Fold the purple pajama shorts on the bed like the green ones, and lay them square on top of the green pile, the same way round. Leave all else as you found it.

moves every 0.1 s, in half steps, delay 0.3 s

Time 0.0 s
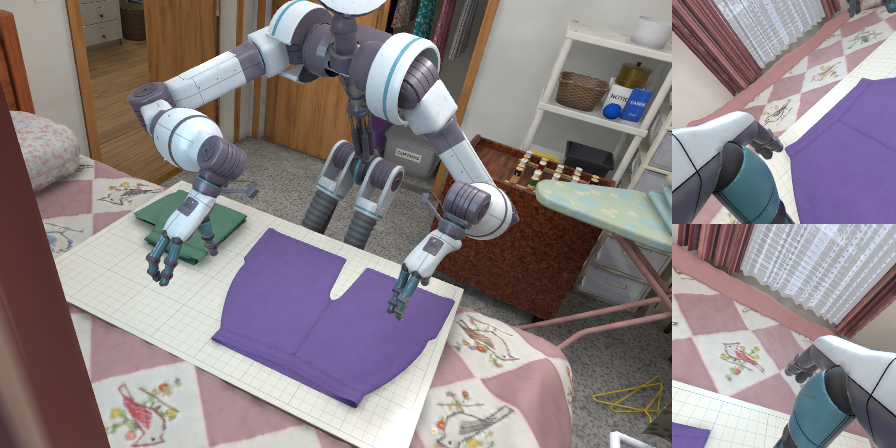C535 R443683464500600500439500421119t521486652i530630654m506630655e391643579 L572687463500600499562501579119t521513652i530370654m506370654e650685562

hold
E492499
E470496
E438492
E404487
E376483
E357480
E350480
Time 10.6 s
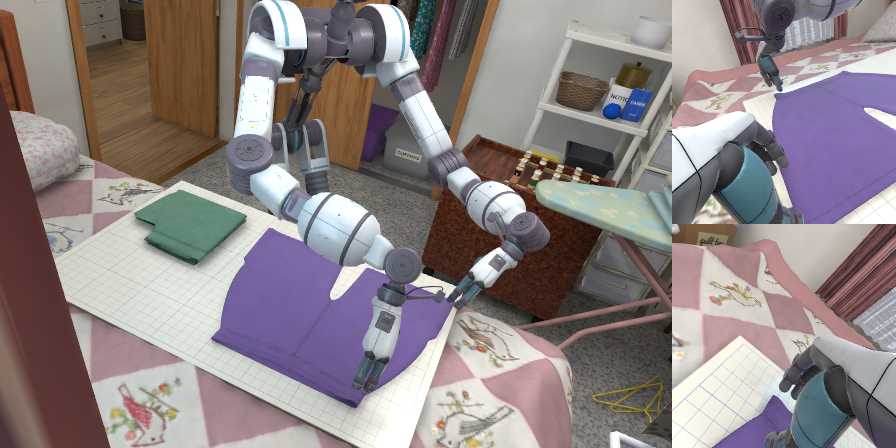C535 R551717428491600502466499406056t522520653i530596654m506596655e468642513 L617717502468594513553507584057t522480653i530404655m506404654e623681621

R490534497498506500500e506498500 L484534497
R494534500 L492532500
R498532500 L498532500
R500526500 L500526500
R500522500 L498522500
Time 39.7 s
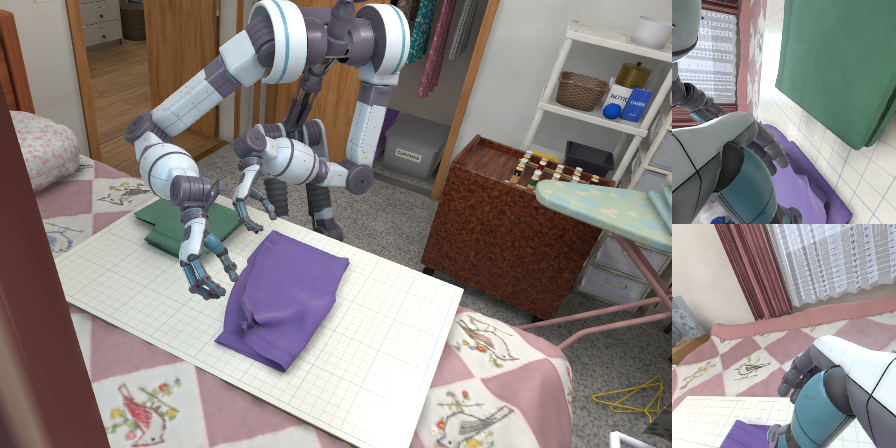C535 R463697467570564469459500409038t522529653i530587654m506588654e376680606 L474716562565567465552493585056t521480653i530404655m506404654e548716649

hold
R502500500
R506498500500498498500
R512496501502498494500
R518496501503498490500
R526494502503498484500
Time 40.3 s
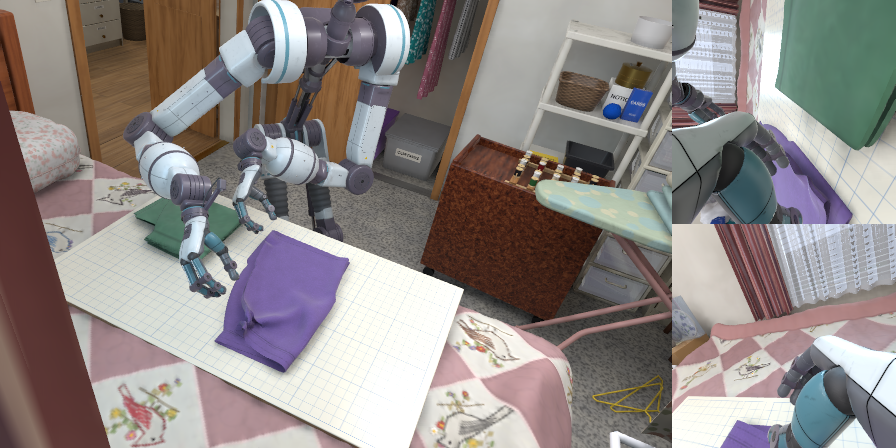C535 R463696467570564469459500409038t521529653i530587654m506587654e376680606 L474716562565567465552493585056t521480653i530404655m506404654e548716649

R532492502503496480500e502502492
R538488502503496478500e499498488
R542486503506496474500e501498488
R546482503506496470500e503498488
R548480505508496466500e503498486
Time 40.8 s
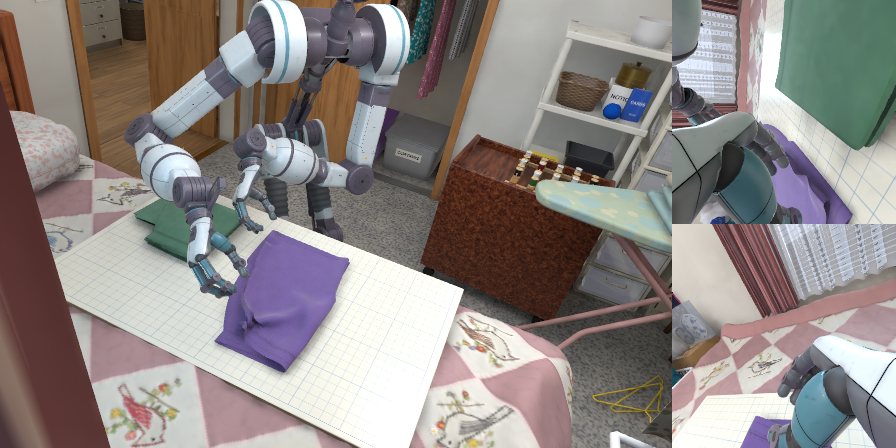C535 R470694468579555473462508408038t521529653i530587654m506587654e377680605 L474716562565567465552493585056t521480653i530404655m506404654e548716649

R548478505510496465500e503498484 L500502500
R550472503510496461500e503498482
R550468503513496457500e503498482
R548468503515498453500e503498480
R544462501517498451500e503496480
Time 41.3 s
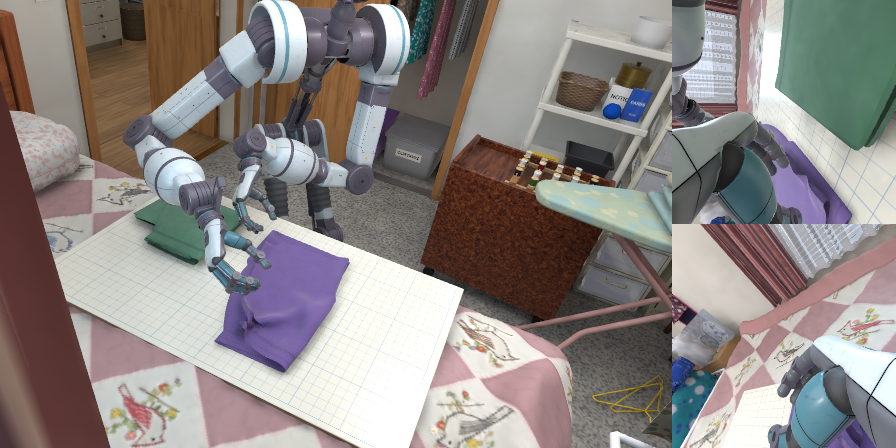C535 R483688469592532479470524408038t521529653i530587654m506587654e377680601 L474716562565567465552493585056t521480653i530404655m506404654e548716649

R540460498519498449500e503496478
R534458494521500447500e503496476
R529462490525502445500e503496476
R523462485527504444500e506494474
R515464479530506442500e506492474
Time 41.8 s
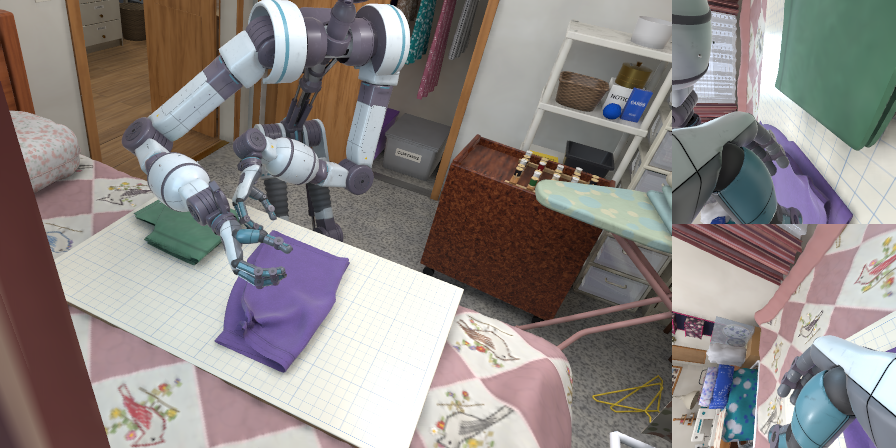C535 R495676469598492482488548413038t521529653i530587654m506587654e379679595 L474716562565567465552494585056t521480653i530404655m506404654e548716649

R508470474532508440500e506494474
R498474470534508440500e506494474
R490482465536510442500
R482486461535512444500
R476494463537514446500
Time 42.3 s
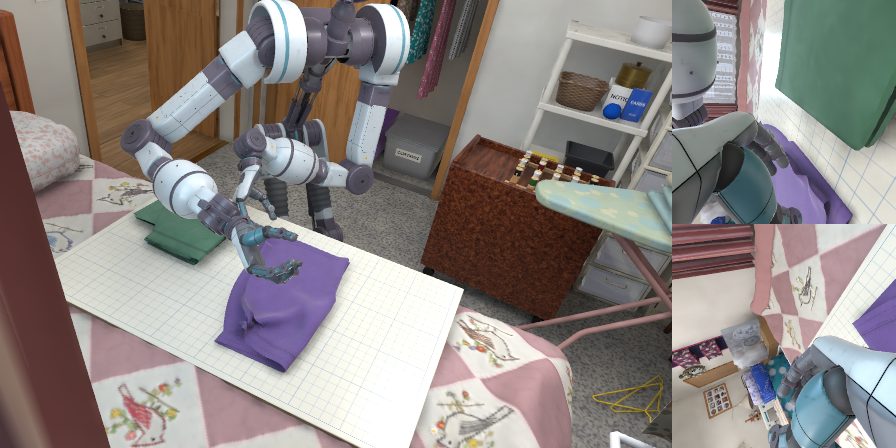C535 R499665463581449470516569429038t521529653i530587654m506587654e380678589 L474716562565567465552493585056t521480653i530404655m506404654e548716649

R470500464537514448500
R466500464535514454500e491480479
R466506468535514458500e495486486
R466498472532514462500e489478483
R465498478532512464500e487476487
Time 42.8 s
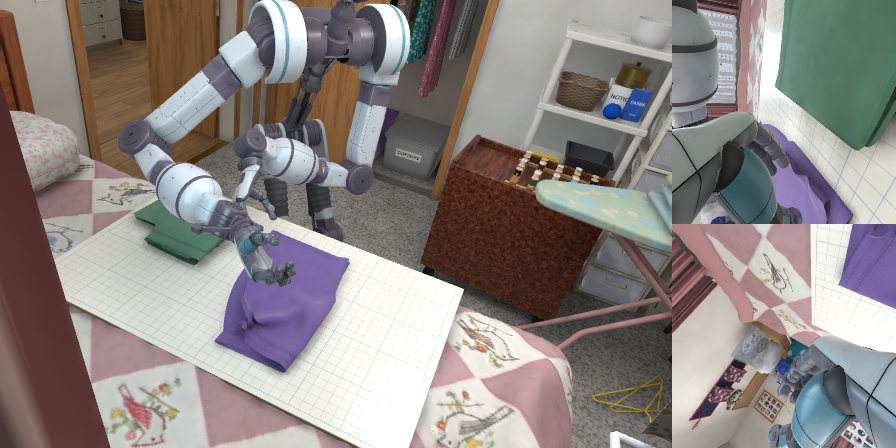C535 R491662452545432442546573450038t521529653i530587654m506587654e381676583 L474716562565567465552494585056t521480653i530404655m506404654e548716649

R467502484532510466500e485478491
R471500488532510470500e486478493
R476502493532510472500e486480493
R480504495532508474500e486480493
R484512499534506476500e486480493
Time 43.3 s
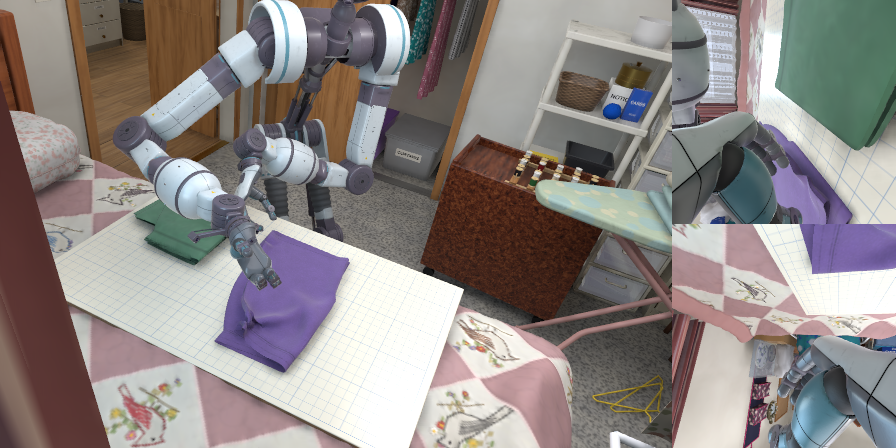C535 R481663445516443420565568465038t521529653i530587654m506587654e379672580 L474716562565567465552493585056t521480653i530404655m506404654e548716649

R486512501534506476500e486478493
R488520503536506476500e488480493
R488526503537506476500e490482493
R488532501540508474500e494484492
R488536499542510472500e497486488
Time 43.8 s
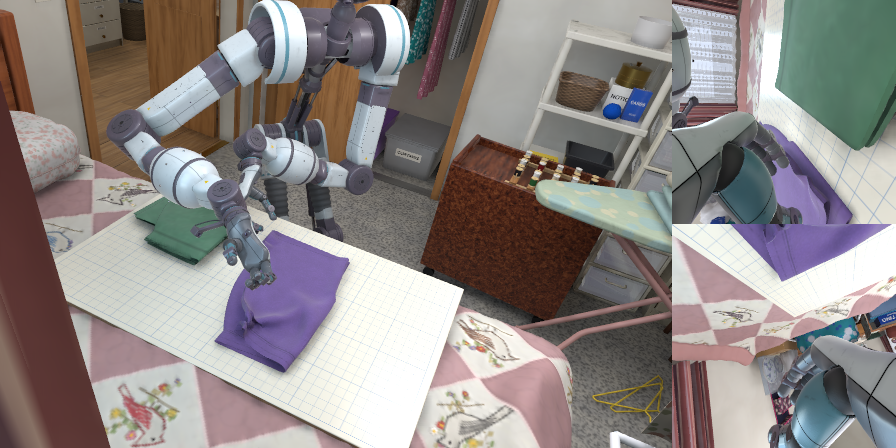C535 R476667444500468405578559479038t521529653i530587654m506587654e375667578 L474716562565567465552494585056t521480653i530404655m506404654e548716649

R486544497544512473500e499488486
R482552497548516471500e501490484
R480554495548518471500e503490482
R480556497550520469500e505492482
R482556499550520469500e507494480
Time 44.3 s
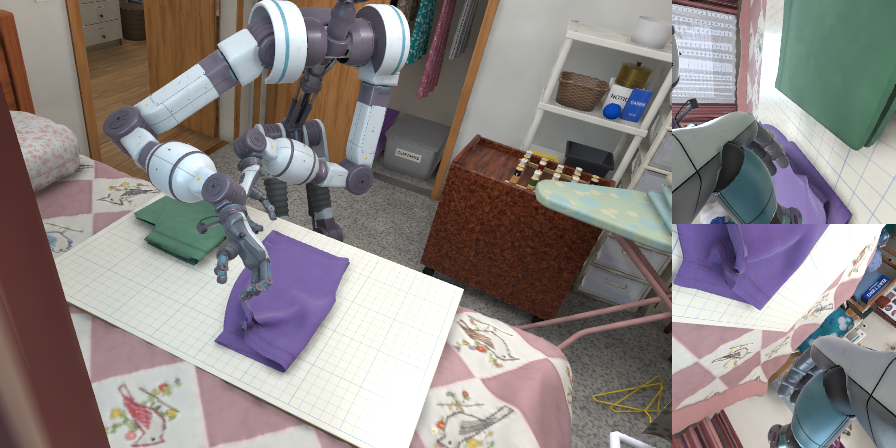C535 R472678444488506401589544492038t521529653i530587654m506587654e374663576 L474716562565567465552493585056t521480653i530404655m506404654e548716649

R486552501550522469500
R488548503550522469500
R494540508548522469500
R497534512546520471500
R501530514544520473500
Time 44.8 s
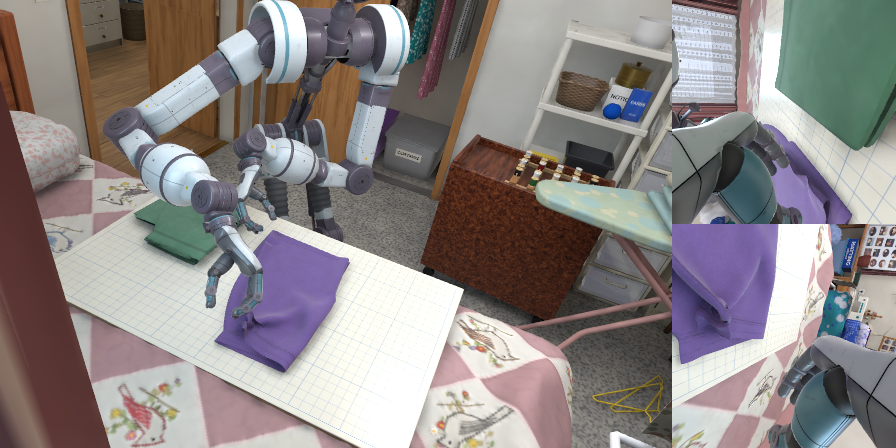C535 R467695445479553418597522489038t521529653i530587654m506587654e376662572 L474716562565567465552493585056t521480653i530404655m506404654e548716649

R503522514542518474500e509498483
R507516516539516476500e507494482
R507510516535514478500e507494484
R509506517533512478500e509498489
R511504517531512480500e509500489
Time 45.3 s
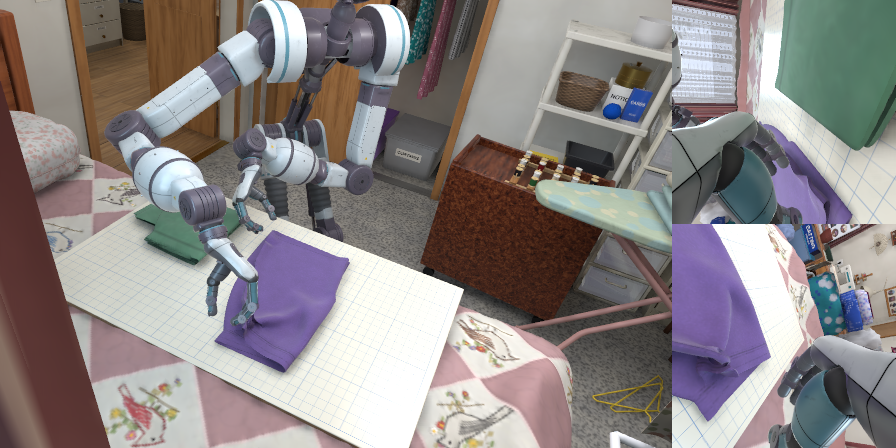C535 R467704450484585450597504477038t521529653i530587654m506587654e379662567 L474716562565567465552493585056t521480653i530404655m506404654e548717649

R511498515529510482500e507498488
R511496515527508484500e507498488
R507494510523508485500e507498490
R507494510519506487500e504498492
R508494508517504489500
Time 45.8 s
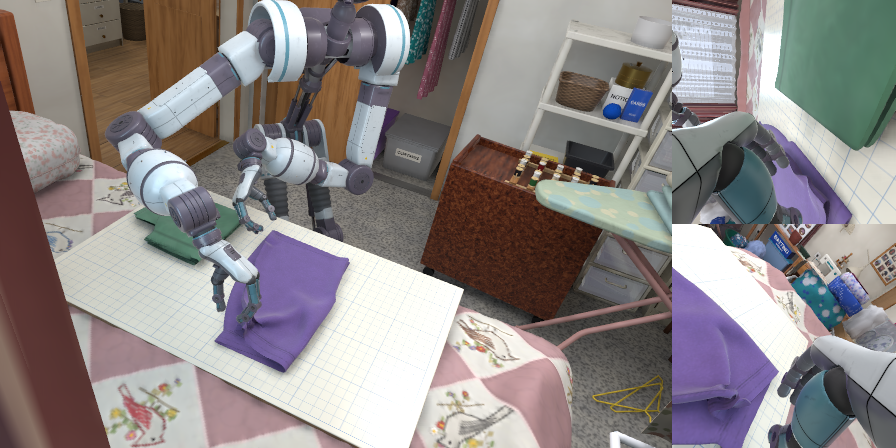C535 R470706455497597477594495466038t521529653i530587654m506587654e380661564 L474716562565567465552493585056t521480653i530404655m506404654e548716649

R508494508515504491500
R506494506512504493500
R502496504508502496500
R502496502506502498500
hold
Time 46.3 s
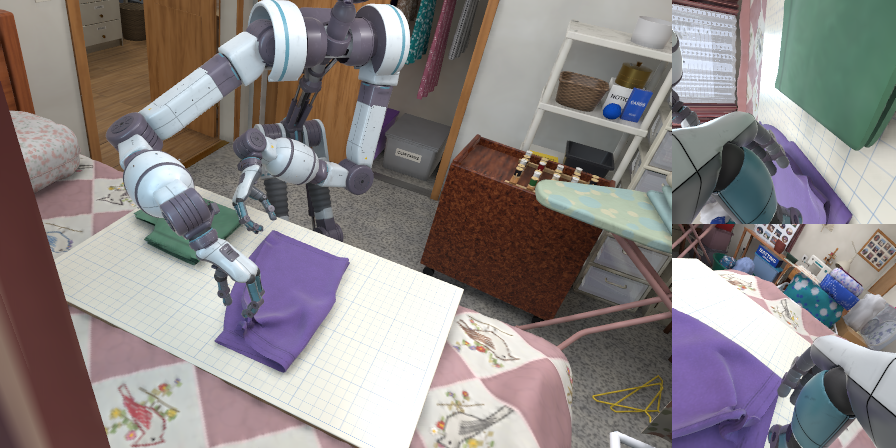C535 R473704459506600493592491461038t521529653i530587654m506587654e382661562 L474716562565567465552493585056t521480653i530404655m506404654e548716649

hold
hold
R500506500
R502512498m500501500
R506520498
R508526498500500502500i500501500
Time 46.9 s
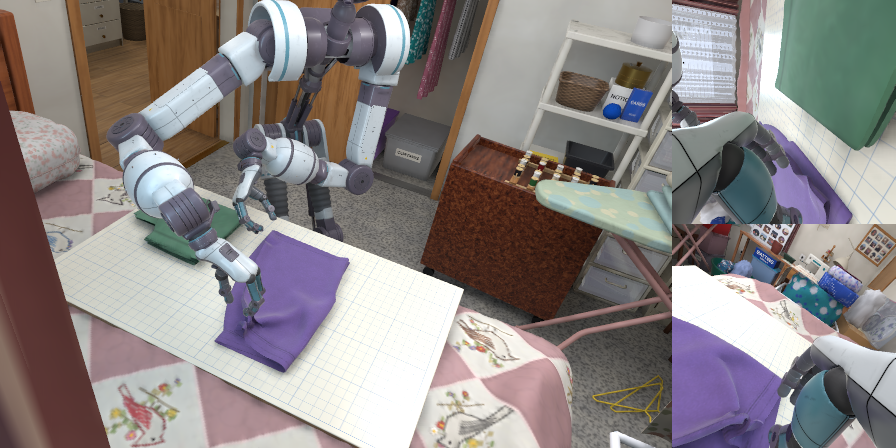C535 R473704459508600497591492459038t521529653i530587654m506587654e382661561 L474716562565567465552493585056t521480653i530404655m506404654e548716649

R510536499
R510542497502500502500
R508544496502500502500
R506544498t500499500
R504544498500500502500
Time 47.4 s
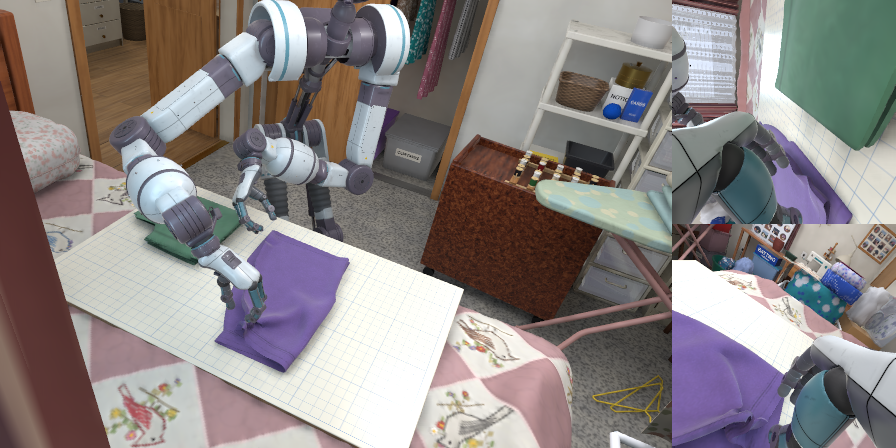C535 R474709459507600497591493459039t521529653i530588654m506588654e384664561 L474716562565567465552494585056t521480653i530404655m506404654e548716649

R502542500
R500536500
R500532500
R500524500
R500514500
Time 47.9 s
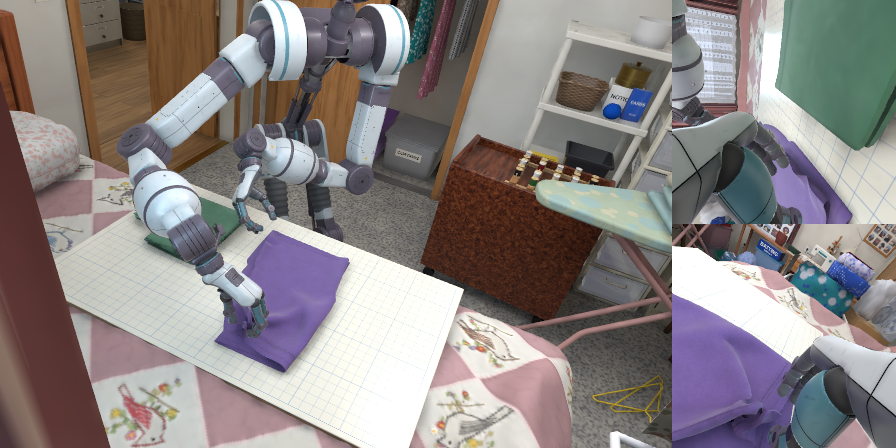C535 R476721458505600498591495459040t521528653i530588654m506588654e388668561 L474716562565567465552493585056t521480653i530404655m506404654e548716649

R500506500
R500502500
Ri500499500m500498500
Rt500504500i500496500m500496500
Rt501505500m500498500
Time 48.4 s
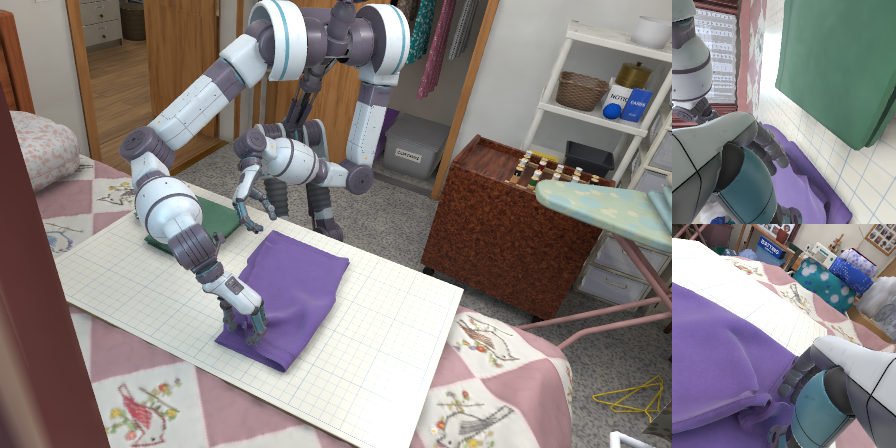C535 R476726458505600498591495459040t521528653i530588654m506588654e390671562 L474716562565567465552494585056t521480653i530404655m506404654e548716649

Rt500499500i500499500
Rt500501500i500499500m500499500
Rt500506499i500495499m500497499
Rt500499500i500499500m500499500
Rt500499500
Rt501505500i500497500m500498500
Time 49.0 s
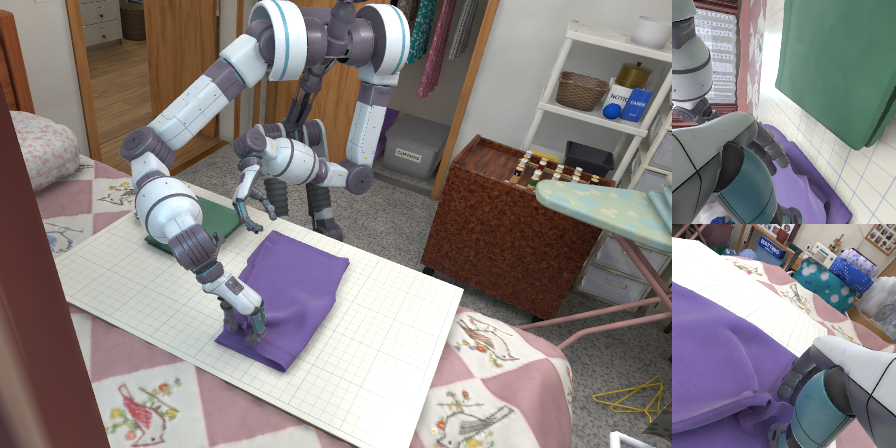C535 R476726458505600498591495459035t521530653i530585654m506585654e390671562 L474716562565567465552493585056t521480653i530404655m506404654e548716649

Rt500499501i500500501m500499500
Rt500501501i500498500m500497500
Rt500502500i500498500m500499500
Rt501514497i500491498m500496499
Rt500502500i500499500m500499500
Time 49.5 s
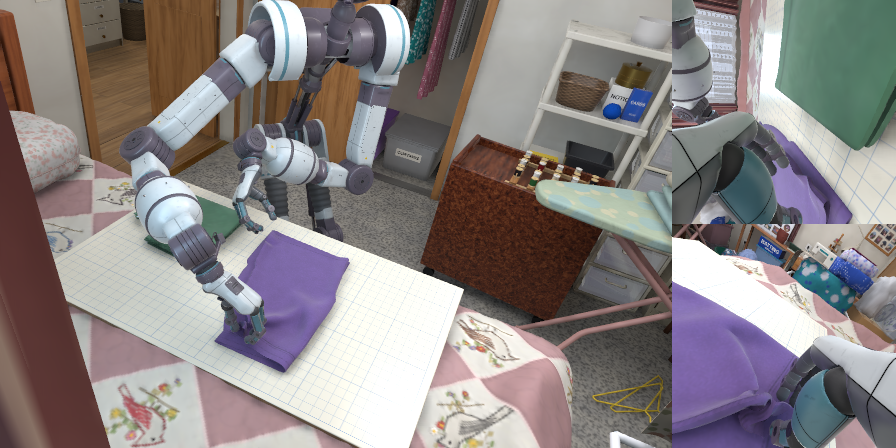C535 R476726458505600498591495459027t522535653i530581654m506582654e390671562 L474716562565567465552493585056t521480653i530404655m506404654e548716649

Rt500504499i500497499m500498500
Rt499495502i500502501m500500501
Rt500500501i500499501m500497501
Rt500506499i500497499m500498499
Rt500501500i500499500m500499500
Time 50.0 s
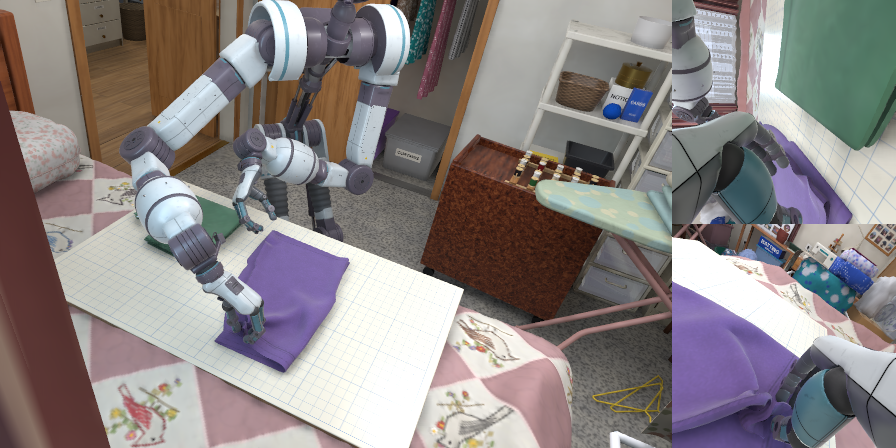C535 R476726458505600498591495459018t522539652i530577654m506579654e390671562 L474716562565567465552493585056t521480653i530404655m506404654e548716649

Rm500499500
Rt500498501
Rt500503500i500497500m500496500
Rt500503500i500498500m500499500
Rt501511497i500492498m500496499
Rt500501500i500498500m500498500
Rt500504499i500497499m500498499
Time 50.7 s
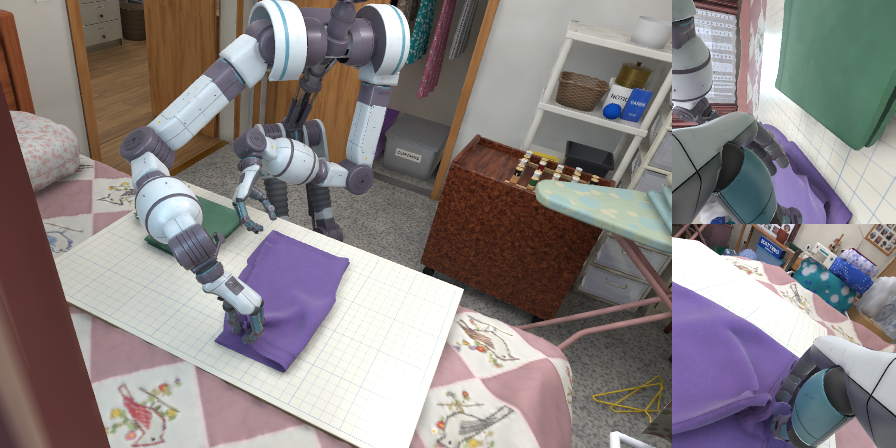C535 R476726458505600498591495459015t521541653i530576655m506576654e390671562 L474716562565567465552493585056t521480653i530404655m506404654e548716649

Rt501509497i500494498m500497499
Rt501515495i500491497m500495498
Rt501514495i500491497m500495498
Rt502519493i499487495m500495498
Rt503520492i499485494m500496498
